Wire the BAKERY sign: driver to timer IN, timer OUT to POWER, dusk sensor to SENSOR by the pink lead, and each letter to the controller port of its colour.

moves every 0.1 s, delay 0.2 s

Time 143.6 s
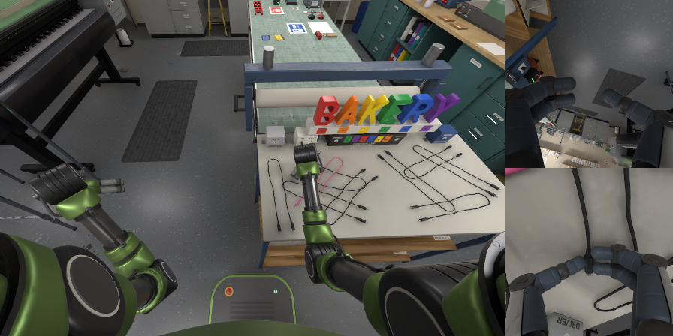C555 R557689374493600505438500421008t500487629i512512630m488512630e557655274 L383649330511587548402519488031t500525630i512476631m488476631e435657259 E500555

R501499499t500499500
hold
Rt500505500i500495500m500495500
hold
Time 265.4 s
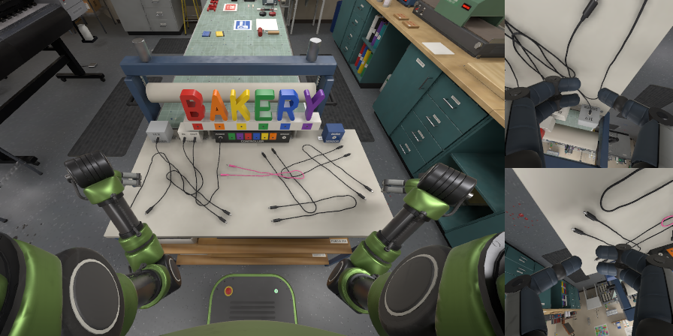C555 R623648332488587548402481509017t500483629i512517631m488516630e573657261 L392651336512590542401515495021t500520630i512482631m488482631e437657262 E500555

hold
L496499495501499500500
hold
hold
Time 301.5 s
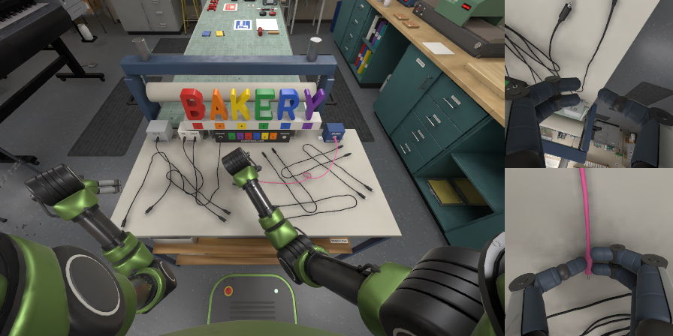C555 R490682362494600502484500401003t500489627i512510628m488509630e538652276 L381649330511587549402519489021t500520630i512482631m488482631e435657260 E500555

R501501499t500502500i500498500m500497498
R501498499m500497499
R500496500i500499500
Rt500502500i500499500m500498499
Rt500502500
hold
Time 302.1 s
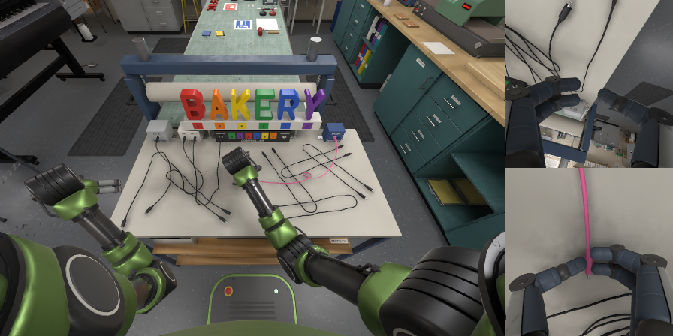C555 R490682362494600501484500401004t500489627i512510629m488509630e538652276 L382649329511587549402519489021t500520630i512482631m488482631e435657259 E500555

R501498499
hold
hold
hold
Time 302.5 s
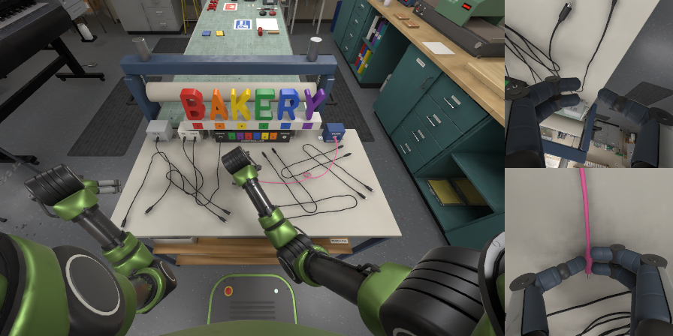C555 R489681362494600501484500401004t500489628i512510630m488509630e538652276 L382649329511587549402519489021t500520630i512482631m488482631e435657259 E500555

hold
hold
hold
Ri500499500
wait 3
R501496499i500498499
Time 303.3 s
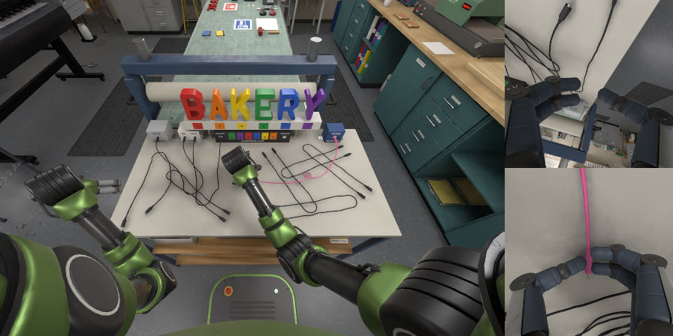C555 R490681362494600501484500401004t500489628i512510630m488509630e538652276 L382649329511587549402519489021t500520630i512482631m488482631e435657259 E500555

R501493499
R501488499
R501484499
R502477500500501500500
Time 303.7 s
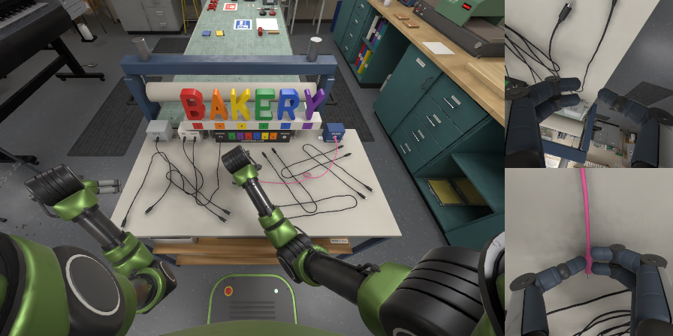C555 R490680362494600501483500401004t500489628i512510630m488509630e538652276 L382649329511587549402519489021t500520630i512482631m488482631e435657259 E500555

R505469501500504500500
R516462507498513501500
R528459512496522502500
R541464519495531502500
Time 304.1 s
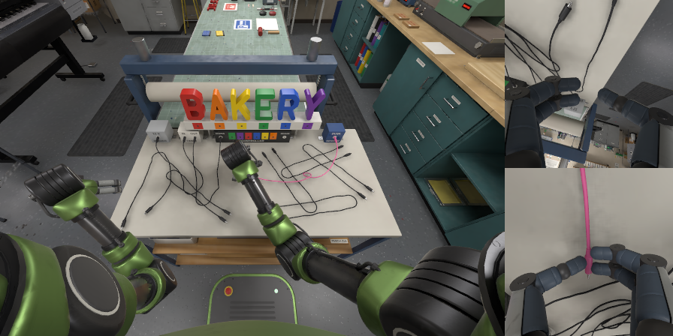C555 R490673362494600501481500402004t500489628i512510630m488509630e537651278 L382649329511587549402519489021t500520630i512482631m488482631e435657259 E500555

R551473523494536502500
R556484527494539502500
R559493529494539502500m500498499
R560500530495540502500
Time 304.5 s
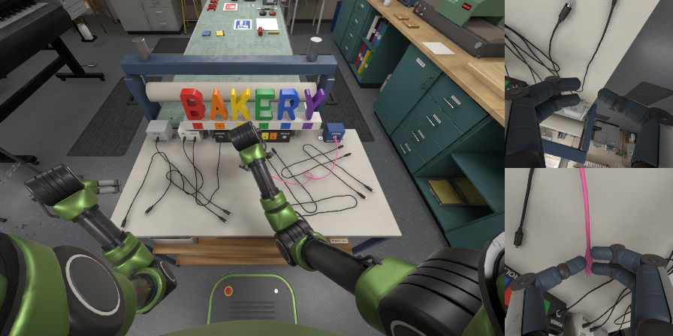C555 R503662368491600498451494413004t500489628i512510630m488509630e536647286 L382649329511587549402519489021t500520630i512482631m488482631e435657259 E500555

R561505531495540501500
R560510533496540501500
R559514534496540501500
R555518536496539500500
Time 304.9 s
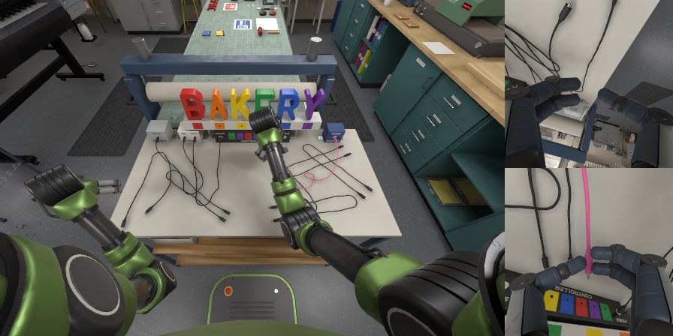C555 R521662378487599497419488443004t500489628i512510630m488509630e540643295 L381649329511587549402519489021t500520630i512482631m488482631e435657259 E500555

R550521536497537500500
R538521532498529499500
R526519526499520499500
R514513517499511500500
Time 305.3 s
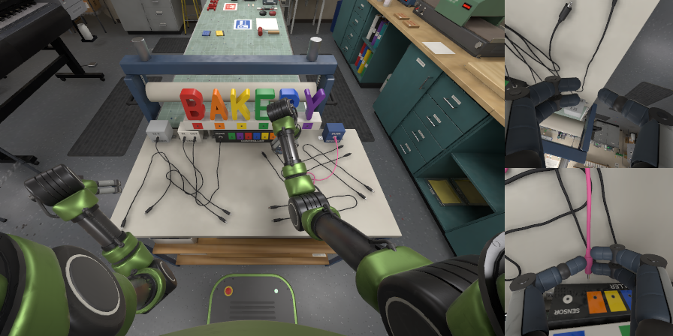C555 R537668390486599498403486481004t500489628i512510630m488509630e545636305 L381649329511587549402519489021t500520630i512482631m488482631e435657259 E500555

hold
R502502502500502500500
R501500500
hold
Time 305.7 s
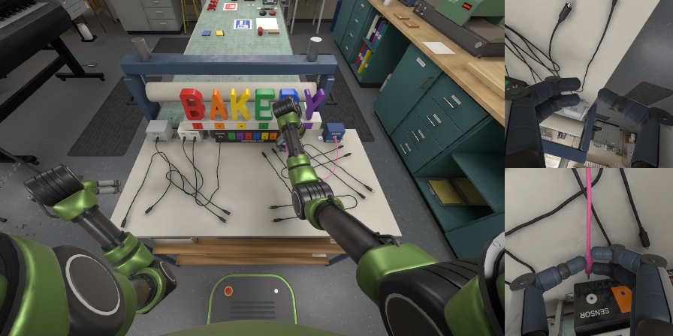C555 R542672395486599499401486495004t500489628i512510630m488509630e548631311 L381649329511587549402519489021t500520630i512482631m488482631e435657259 E500555

hold
R500499509504498500500
R499499517508497500500
R499500523509496501500
R499500524508497501500
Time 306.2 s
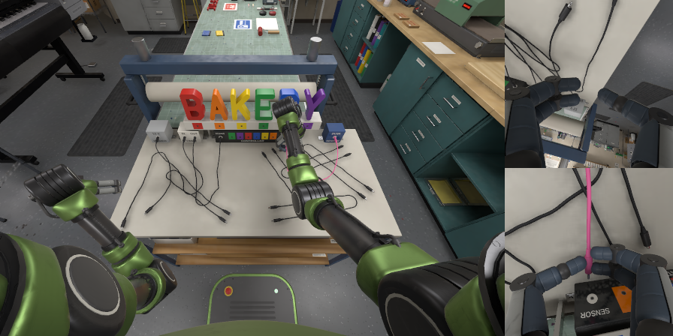C555 R542673396486599499401486495004t500489628i512510630m488509630e548631311 L381649329511587549402519489021t500520630i512482631m488482631e435657259 E500555

R500500520
R501499516503499500500
R501499511
R501498510
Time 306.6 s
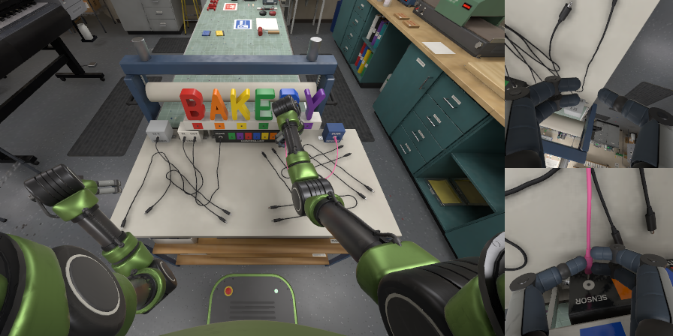C555 R541673404485599507401486490004t500489628i512510630m488509630e547629314 L381649329511587549402519489021t500520630i512482631m488482631e435657259 E500555

R500499508501500500500
R500498508
Rm500498499
R501499502t500501500i500499500m500498500
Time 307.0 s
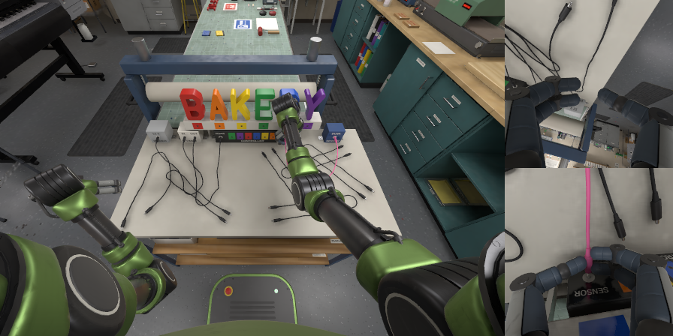C555 R541673407485599508402486489003t500490628i512510630m488509630e547626316 L381649329511587549402519489021t500520630i512482631m488482631e435657259 E500555

hold
hold
Rt500501500i500499500m500498499
hold
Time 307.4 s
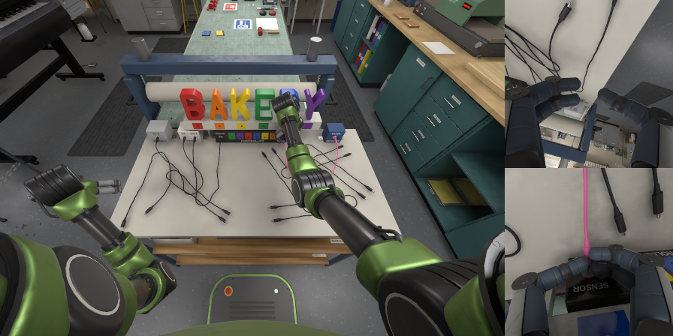C555 R541672409485599509402486489000t500491628i512508629m488507630e547624317 L381649329511587549402519489021t500520630i512482631m488482631e435657259 E500555

hold
Rt500501500
Rm500499500
Rt500499500i500501500m500501500
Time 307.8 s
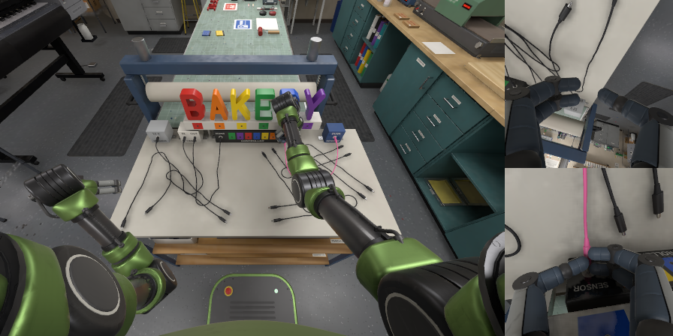C555 R541672409485599509402486489000t500491628i512508629m488507630e547624317 L381649329511587549402519489021t500520630i512482631m488482631e435657259 E500555

Rt500498500i500502500m500503500
Rt500492501i500508501m500509501
Rt500492501i500508501m500509501
hold
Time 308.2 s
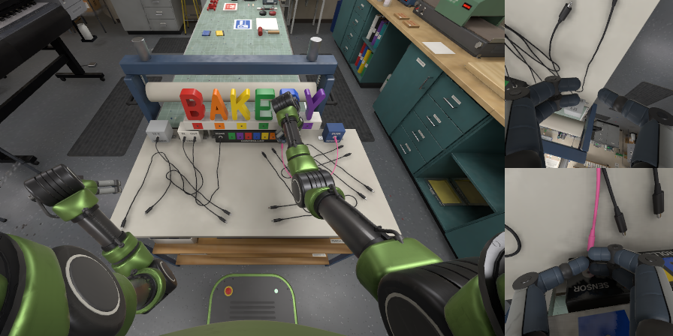C555 R541673409485599509402486489000t500491628i512508629m488508630e547624317 L381649329511587549402519489021t500520630i512482631m488482631e435657259 E500555

Rt500497501
hold
hold
R502491496t500498500i500502500m500502500
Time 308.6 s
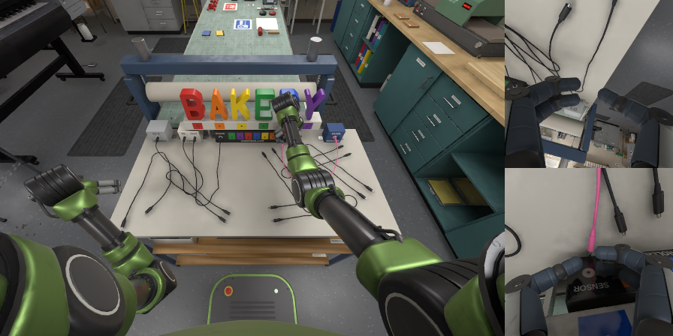C555 R541673409485599509402486489016t500483629i512516630m488516631e547624317 L381649329511587549402519489021t500520630i512482631m488482631e435657259 E500555

R502484492500501499500
R498487484499507495500
R492497478497513491500t500496500i500504500m500504500
R489509478496516489500t500494500i500506500m500506500
R490515483497515489500t500494500
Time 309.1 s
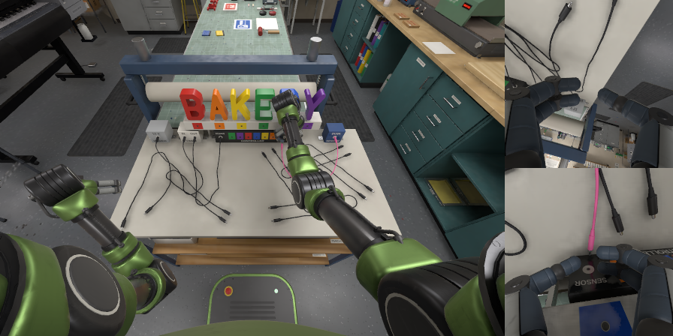C555 R542669407487599509401488491019t500481629i512518630m488518631e547625316 L381649329511587549402519489021t500520630i512482631m488482631e435657259 E500555

R494514490498510493500
hold
hold
hold
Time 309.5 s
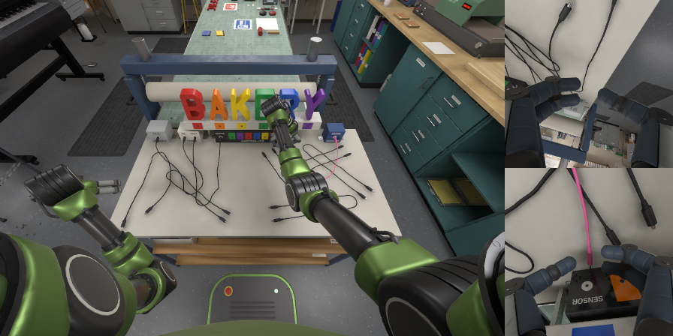C555 R539673402499600507400499507031t500475629i512523630m488523631e542625315 L381649329511587549402519489021t500520630i512482631m488482631e435657259 E500555

hold
hold
R501507499500501500500t500505500i500495500m500495500
R501514499
R501518499t500505500m500495500
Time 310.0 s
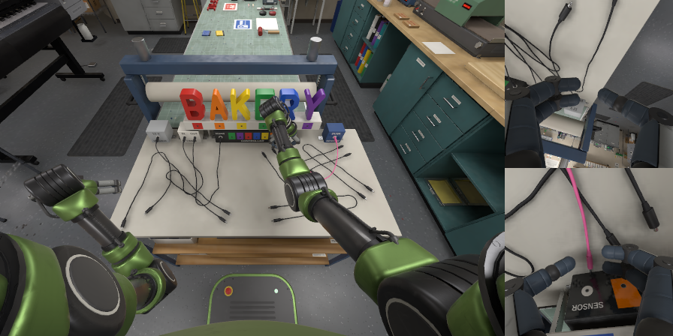C555 R538674401500600506400500509032t500475629i512523630m488524631e542625315 L381649329511587549402519489021t500520630i512482631m488482631e435657259 E500555

R501517499t500501500i500499500m500499500
R501513499500500500500t500503499i500498500m500497499
R501510498t500502500m500498500
R501506498t500503499i500498500m500497499
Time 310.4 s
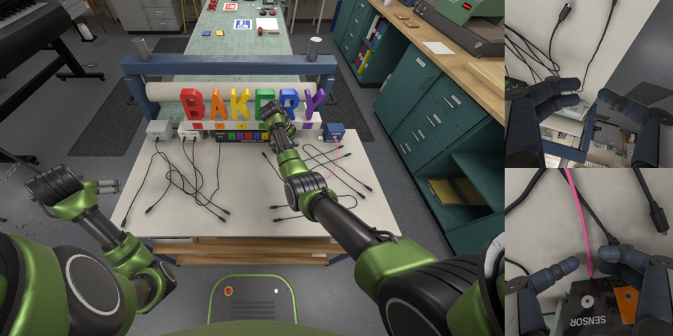C555 R538679401500600506400500509022t500480629i512519630m488519631e542625315 L381649329511587549402519489021t500520630i512482631m488482631e435657259 E500555

R501506498t500506497i500497499m500495498
R501506498i500497499
Rt500506497i500496499m500495498
Rt500505498i500496500m500496499
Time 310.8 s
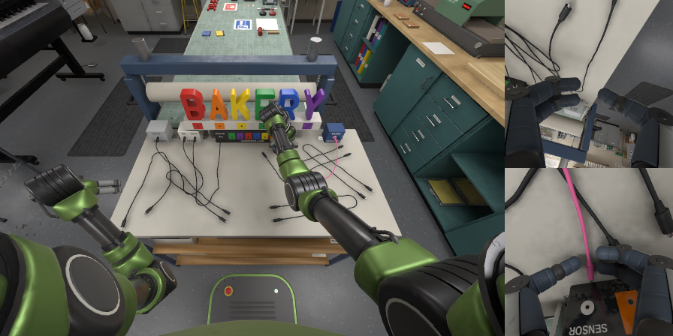C555 R538680402500600506400499510016t500483628i512516629m488516630e542625316 L381649329511587549402519489021t500520630i512482631m488482631e435657259 E500555

hold
Ri500496500m500497499
Rt500502500i500496501m500497500
Rt500502500i500496500
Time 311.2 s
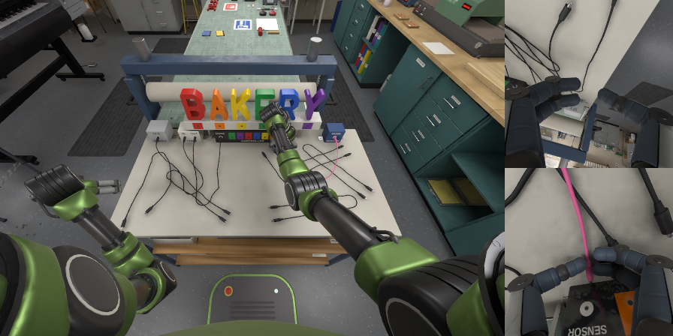C555 R538680402499600506400499510006t500490625i512513627m488511628e542625316 L382649329511587549402519489021t500520630i512482631m488482631e435657259 E500555

R503505497t500502500i500496500m500498500
Rt500502500i500495500m500498500
Rt500502500
Rt500502500i500496501m500498500
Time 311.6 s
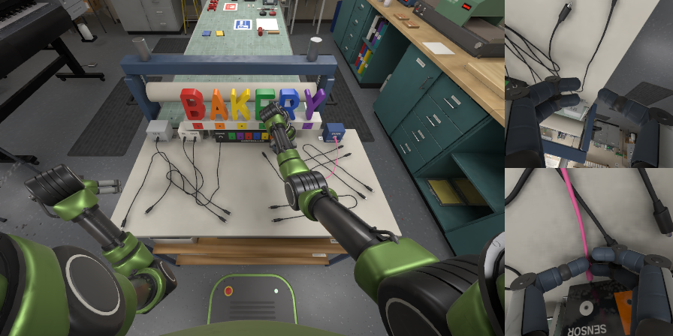C555 R538680402499600506400499510001t500492625i512511627m488508628e542625316 L382649329511587549402519489021t500520630i512482631m488482631e435657259 E500555

Rt500502500i500498501m500498500
Rt500502500i500498501m500498500
Rt500502500i500498501m500498500
Rt500502500m500498500
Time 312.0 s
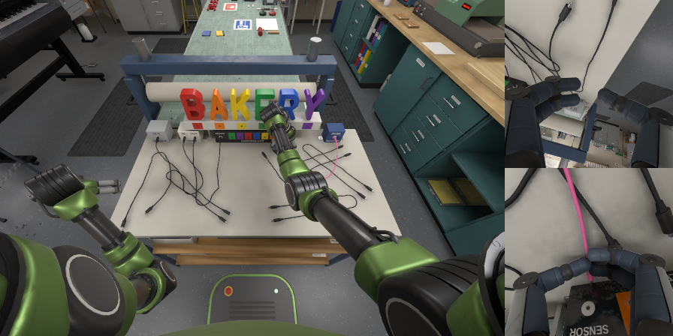C555 R539680402499600506400499510000t500494625i512507627m488506628e542625316 L381649329511587549402519489021t500520630i512482631m488482631e435657259 E500555

Ri500499501m500498500
Rt500499502i500501503m500500502
Rt500501500i500499501m500499500
R500505496t500503499i500498501m500498500
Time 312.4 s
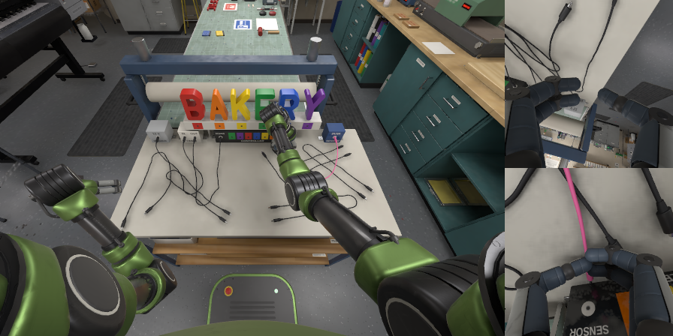C555 R539680402500600506400499510000t500495625i512505627m488504627e542625316 L381649329511587549402519489021t500520630i512482631m488482631e435657259 E500555

R501505490m500497500
R501504483t500504499i500498500
R501503476
R501501474i500497499
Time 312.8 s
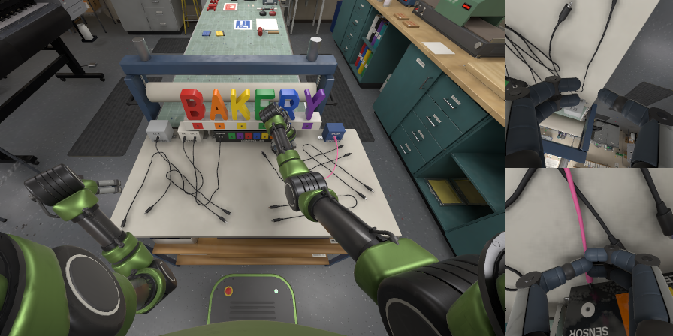C555 R539681401500600506400499510000t500495626i512504628m488503627e542626315 L381649329511587549402519489021t500520630i512482631m488482631e435657259 E500555

R501500473t500504498m500497500
R501500472
R500499473i500497499
R500499473t500504498i500496499
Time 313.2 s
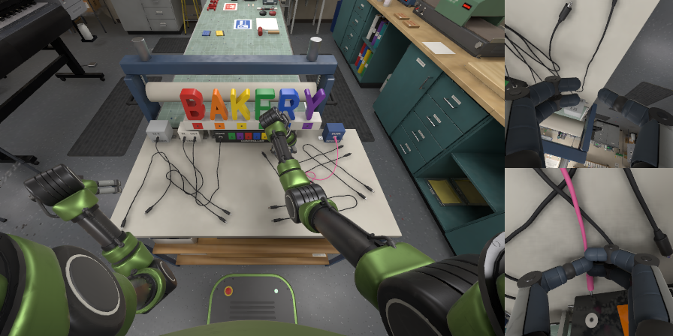C555 R539681394500600507400500510000t500496627i512504628m488503628e543633309 L381649329511587549402519489021t500520630i512482631m488482631e435657259 E500555

R500499474m500496498
R501499476t500503499i500498499m500498499
R501499482t500501500i500500501m500499500
hold
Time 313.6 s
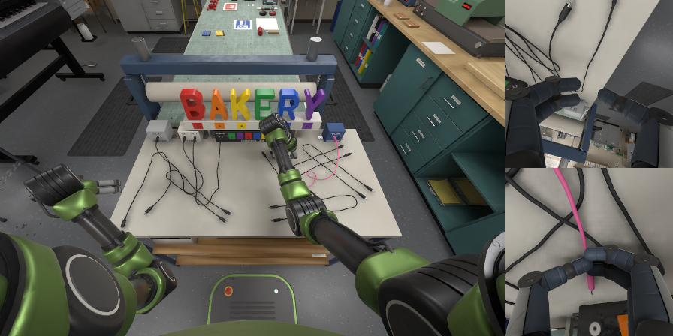C555 R539681386500600506400500509000t500496627i512503629m488503629e544639302 L381649329511587549402519489021t500520630i512482631m488482631e435657259 E500555

Ri500499500
hold
hold
hold
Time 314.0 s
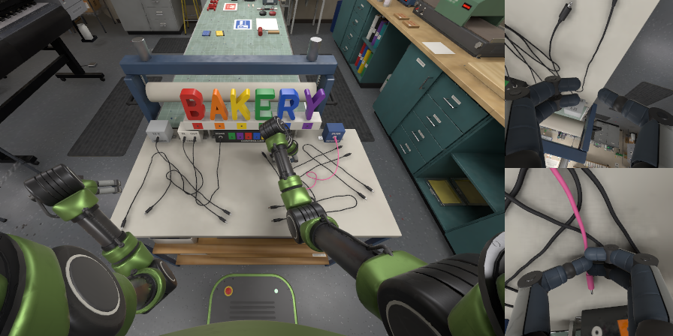C555 R539681382500600506400500509000t500495628i512504630m488503630e544642298 L381649329511587549402519489021t500520630i512482631m488482631e435657259 E500555

hold
hold
R501499499t500501500i500501500m500500499
R501497499t500498500i500502500m500502500
R501491502502498500500t500488501i500512501m500512501
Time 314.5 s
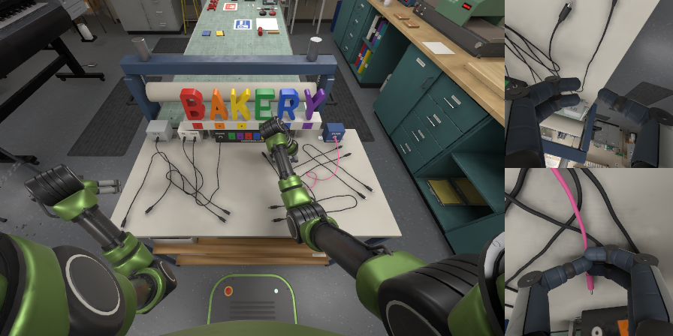C555 R539681382500600506400500509000t500495628i512504630m488503630e544642298 L381649329511587549402519489021t500520630i512482631m488482631e435657259 E500555

R501484506504496499500t500481501i500516500m500522501
R502477516t500474501i500522501m500525501
R502473525502499500500t500481501i500519501
R502477527499501500500t500489500
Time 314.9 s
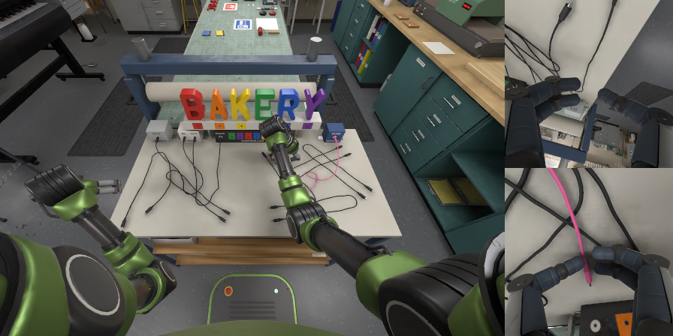C555 R539678383501600508400500507017t500482629i512515630m488517631e544642298 L381649329511587549402519489021t500520630i512482631m488482631e435657259 E500555

R502483522497503501500t500497500i500506500
R502491513497503500500
R501495506
hold
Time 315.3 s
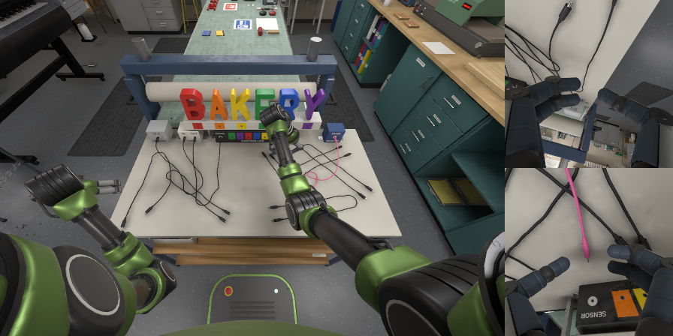C555 R539672391501600507400500508046t500468629i512530631m488531631e543636305 L381649329511587549402519489021t500520630i512482631m488482631e435657259 E500555

hold
hold
R501499499
R501501499t500504500i500496500m500496500
R503509496500497501500t500512500i500488500m500488500
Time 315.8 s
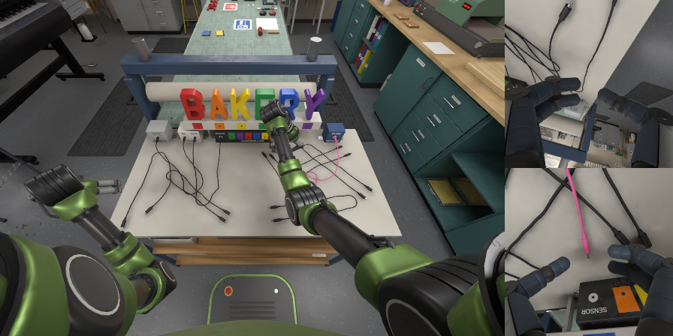C555 R539671392501600506400501510046t500468629i512531631m488531631e543633308 L381649329511587549402519489021t500520630i512482631m488482631e435657259 E500555

R505518494500495501500t500512500i500488500m500488500
R505525494500495501500t500502499i500498499m500498499
R504525496t500505497i500496498m500495498
R502521498t500502499i500498499m500498499
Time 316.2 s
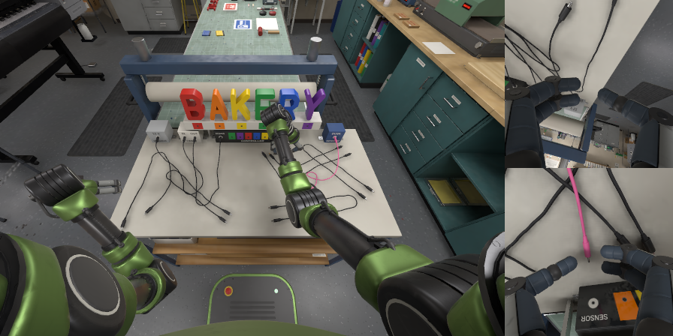C555 R540674391500600506400500506026t500478629i512521631m488521631e543634307 L381649329511587549402519489021t500520630i512482631m488482631e435657259 E500555

R501516498t500507498i500494499m500494499
R501511498t500509497i500493498m500493498
R501508498t500500502i500499501m500499501
R501506498t500500501i500499500m500499500
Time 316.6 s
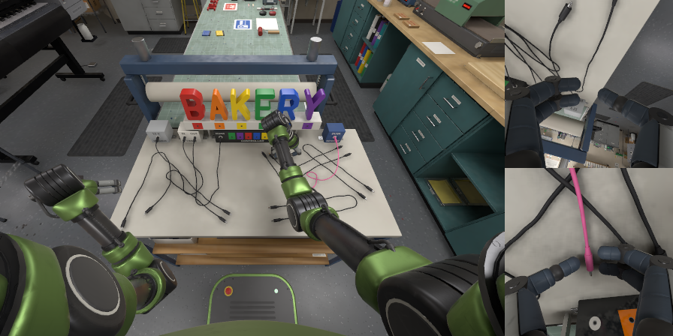C555 R540681390500600506400500505019t500482627i512518629m488518629e544636305 L381649329511587549402519489021t500520630i512482631m488482631e435657259 E500555

R501505498t500495503i500503502m500502502
R501506498t500495503i500503502
Rt500494504i500504503
Rt500493505
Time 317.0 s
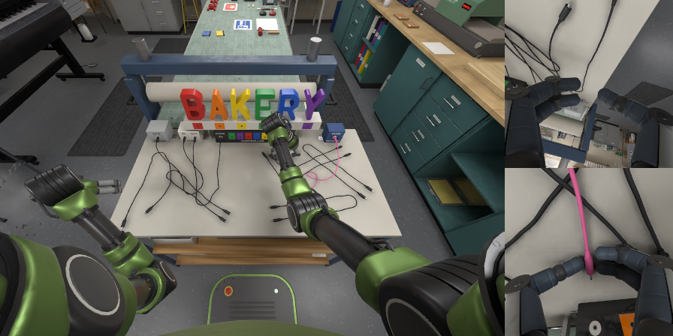C555 R540682391500600506400500505014t500485626i512516629m488517630e544637305 L381649329511587549402519489021t500520630i512482631m488482631e435657259 E500555

Rt500492505i500505503m500502501
Rt500491506i500505504
Rt500491506i500505504
Rt500490506i500506504
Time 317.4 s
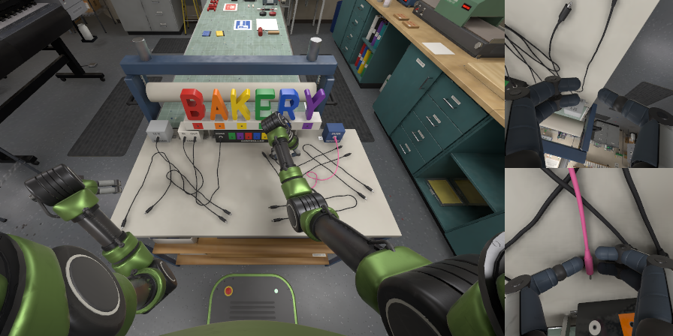C555 R540682391500600506400500505015t500485627i512516629m488517630e544637305 L382649329511587549402519489021t500520630i512482631m488482631e435657259 E500555

Rt500490506
Rt500489506
Rt500489506
Rt500488506i500506503
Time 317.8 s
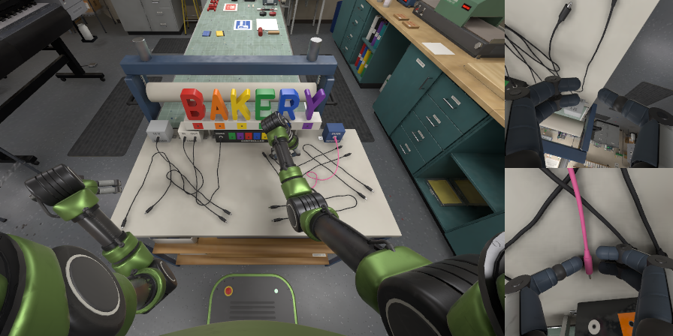C555 R540682391500600506400500505017t500484628i512517630m488518631e544637305 L382649330511587549402519489021t500520630i512482631m488482631e435657260 E500555

Rt500488506
hold
Rt500488506i500505503
Rt500496505i500500502m500496500
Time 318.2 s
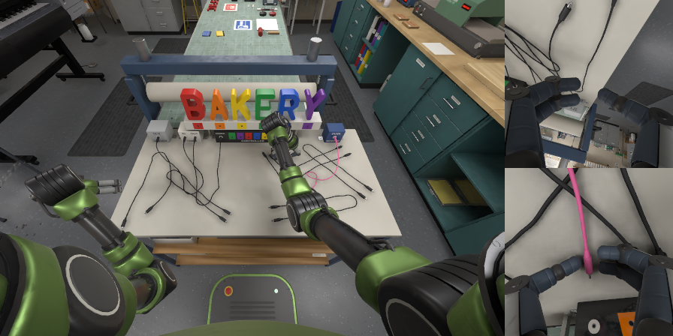C555 R540682391500600506400500505020t500482629i512519631m488518631e544637305 L382649330511587549402519489021t500520630i512482631m488482631e435657260 E500555

Rt500502502i500496501m500495500
Rt500504501i500495500m500495500
Rt500504501i500494500m500495500
Rt500504501i500495500m500495500
